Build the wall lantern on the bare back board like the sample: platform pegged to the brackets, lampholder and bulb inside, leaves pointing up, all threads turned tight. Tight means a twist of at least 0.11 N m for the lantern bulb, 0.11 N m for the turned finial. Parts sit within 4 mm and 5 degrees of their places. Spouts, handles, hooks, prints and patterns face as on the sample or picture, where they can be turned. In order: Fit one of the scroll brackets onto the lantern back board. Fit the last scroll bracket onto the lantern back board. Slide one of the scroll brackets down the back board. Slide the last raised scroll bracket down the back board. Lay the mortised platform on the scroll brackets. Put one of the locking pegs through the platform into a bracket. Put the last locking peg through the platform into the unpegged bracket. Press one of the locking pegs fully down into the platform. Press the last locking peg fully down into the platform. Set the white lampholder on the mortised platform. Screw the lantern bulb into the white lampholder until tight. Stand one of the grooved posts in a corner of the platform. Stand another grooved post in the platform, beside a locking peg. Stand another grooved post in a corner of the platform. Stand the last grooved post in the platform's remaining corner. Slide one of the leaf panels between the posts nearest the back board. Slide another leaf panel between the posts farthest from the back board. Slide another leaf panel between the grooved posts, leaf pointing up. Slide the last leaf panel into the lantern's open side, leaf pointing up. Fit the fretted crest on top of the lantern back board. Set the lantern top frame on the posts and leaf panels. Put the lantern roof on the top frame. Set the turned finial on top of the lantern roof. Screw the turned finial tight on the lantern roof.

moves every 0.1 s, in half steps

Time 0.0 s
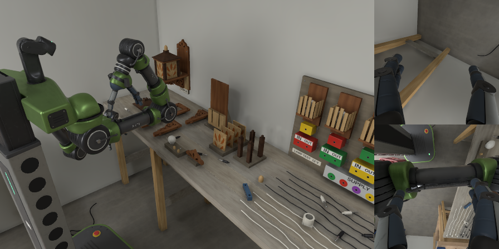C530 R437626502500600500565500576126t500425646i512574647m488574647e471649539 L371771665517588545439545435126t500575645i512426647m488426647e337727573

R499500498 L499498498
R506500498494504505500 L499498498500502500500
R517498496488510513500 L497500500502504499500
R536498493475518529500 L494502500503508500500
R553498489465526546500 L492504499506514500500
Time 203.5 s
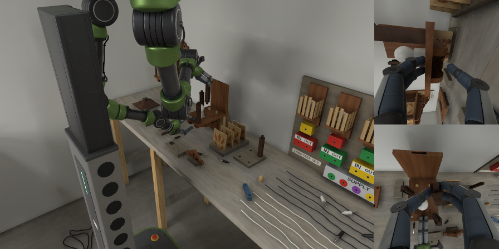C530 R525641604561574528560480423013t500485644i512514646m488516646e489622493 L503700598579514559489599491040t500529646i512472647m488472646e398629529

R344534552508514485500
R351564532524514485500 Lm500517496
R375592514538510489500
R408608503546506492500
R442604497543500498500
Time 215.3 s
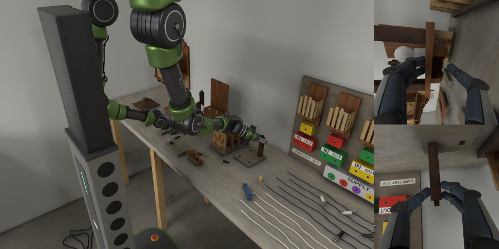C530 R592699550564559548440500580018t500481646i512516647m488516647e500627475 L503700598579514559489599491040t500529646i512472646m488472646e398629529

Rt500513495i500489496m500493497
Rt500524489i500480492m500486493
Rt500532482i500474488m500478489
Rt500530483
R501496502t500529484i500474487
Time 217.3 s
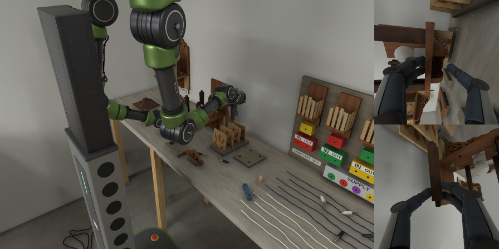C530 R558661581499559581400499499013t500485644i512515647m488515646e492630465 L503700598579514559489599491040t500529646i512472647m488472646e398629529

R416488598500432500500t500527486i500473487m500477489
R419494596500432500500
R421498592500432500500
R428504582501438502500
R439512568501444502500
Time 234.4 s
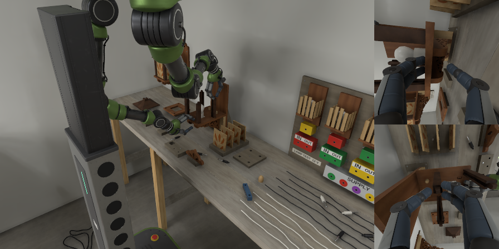C530 R535661606500600500420500440018t500482646i512517647m488517647e499608512 L503700598579514559489599491040t500529646i512472647m488472646e398629529

Rt500506500i500495500m500494500
Rt500506500i500495500m500494500
Rt500505500i500495500m500494500
Rt500501500i500494500m500499500
Rt500504498i500498499m500496498
Rt500507497i500495498m500494497
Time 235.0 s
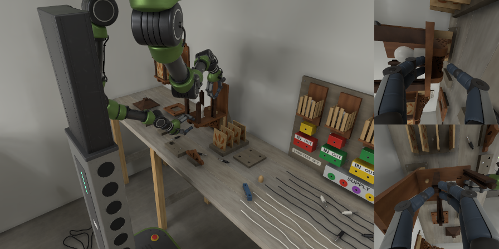C530 R535661606499600500420499440006t500487646i512511648m488511647e499608512 L503700598579514559489599491040t500529646i512472647m488472646e398629529

Rt500510495i500493496m500492496
Rt500510496 Lm500518496
Rm500491496
hold
Li500518495
Lm500518495
hold
hold
R499500498
R497500500
hold
R497500500
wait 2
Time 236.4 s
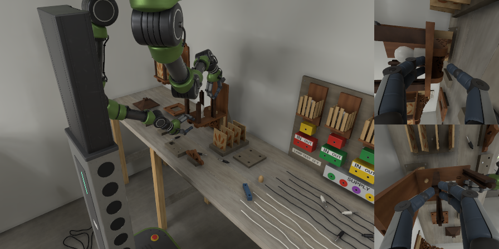C530 R534661606499600500420499440006t500489645i512511647m488511647e499608512 L503700598579514559489599491040t500529646i512472646m488472646e398629529

hold
Rt500507498i500494498m500493498
Rt500502499i500498499m500498499
Rt500499500i500501500m500501500
Rt500498500i500502500m500502500
Rt500496500i500504500m500504500
Rt500495500i500505500m500505500
Rt500493500i500506500m500507500 Li500517496
Rt500495500m500505500
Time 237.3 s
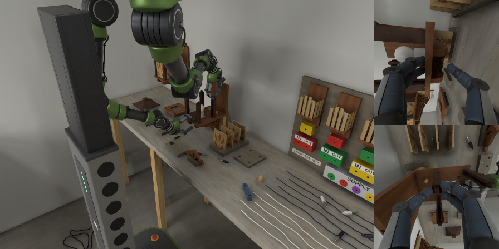C530 R534661606499600500420500440016t500483646i512516647m488516647e499608512 L503700598579514559489599491040t500529646i512472646m488472646e398629529

hold
hold
Lm500517496
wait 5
R502480499t500496500i500503500m500503500
R502462496
R505454488498500501500t500497500
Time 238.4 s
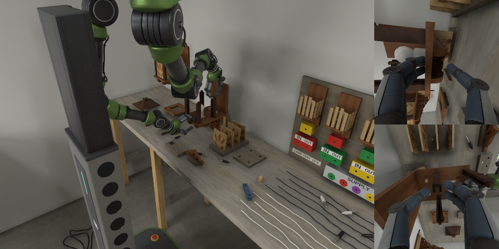C530 R535659606500600500420500440027t500477646i512521647m488521647e499608512 L503700598579514559489599491040t500529646i512472646m488472646e398629529

R513464475495500504500i500502499m500501499
R528494455491498505500
R544526441492498507500
R561562432492498507500
R575590433495500507500
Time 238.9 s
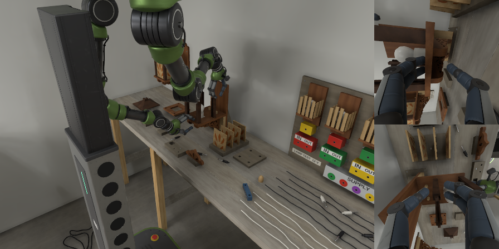C530 R539657599497600497421496439029t500476646i512523646m488522646e501611508 L503700598579514559489599491040t500529646i512472646m488472647e398629529

R581610441495500507500
R585620448
R584620457498502504500
R578614462498502504500
R565596471
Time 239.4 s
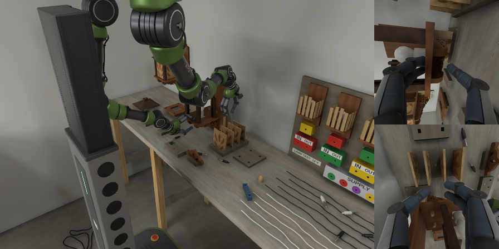C530 R554678589493600494421491440029t500476646i512523646m488522646e508611504 L503700598579514559489599491040t500529646i512472646m488472647e398629529

R549576477
R530546485
R516524491500500500500
hold
hold
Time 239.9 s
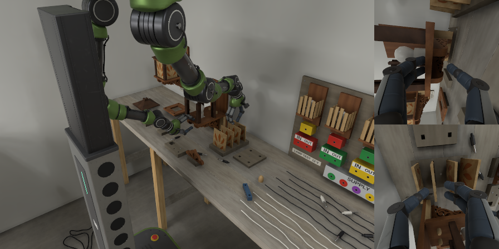C530 R562689585492599493421489440029t500476646i512523646m488522646e513609505 L503700598579514559489599491040t500529646i512472646m488472647e398629529

hold
hold
R501518502t500505499i500497500m500496500
R501536502i500496500
R501550502498500501500t500505500m500496500
R500550500t500504500i500496500m500496500
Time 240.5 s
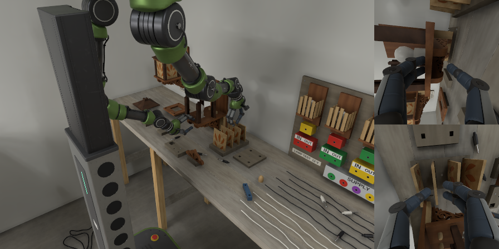C530 R562694585491599493421489440021t500481645i512520646m488519646e514607508 L503700598579514559489599491040t500529646i512472646m488472647e398629529

R500536500t500504500i500496500m500496500
Rt500505500i500496500m500496500
Rt500504500i500496500m500496500
Rt500504500i500496500m500496500
Rt500504500i500496500m500496500
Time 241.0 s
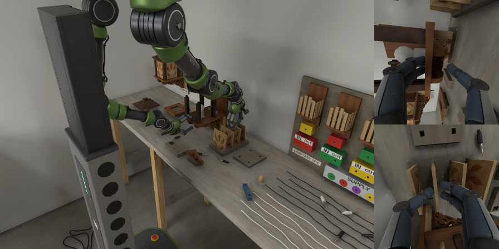C530 R562698585491599493421488440011t500486645i512515646m488514646e516603511 L503700598579514559489599491040t500529646i512472646m488472647e398629529

Rt500504500i500496500m500496500
Rt500504500i500496500m500496500
Rt500505500i500496500m500495500
Rt500499500i500495500m500501500
Rt500504498i500497499m500497499
